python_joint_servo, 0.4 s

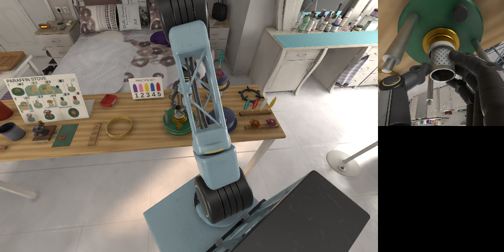R joints 13 39 -16 103 28 62 117, 616 -186 148, -17 36 -92, -95 -30 5, 44, tips 0 -32 175, 30 23 177, 0 35 179, -30 22 177. Torso joints 567. Base. Camera 2 161 871, 50 -35 -79, -57 -82 0
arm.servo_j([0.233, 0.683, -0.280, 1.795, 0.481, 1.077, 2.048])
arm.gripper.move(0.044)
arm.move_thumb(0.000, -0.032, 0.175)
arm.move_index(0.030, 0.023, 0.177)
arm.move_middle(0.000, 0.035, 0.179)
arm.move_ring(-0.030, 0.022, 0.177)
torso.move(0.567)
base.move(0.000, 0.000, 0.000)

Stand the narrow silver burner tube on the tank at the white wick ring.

arm.servo_j([0.234, 0.687, -0.279, 1.796, 0.483, 1.071, 2.046])
arm.gripper.move(0.029)
arm.move_thumb(0.000, -0.024, 0.174)
arm.move_index(0.030, 0.020, 0.176)
arm.move_middle(0.000, 0.022, 0.176)
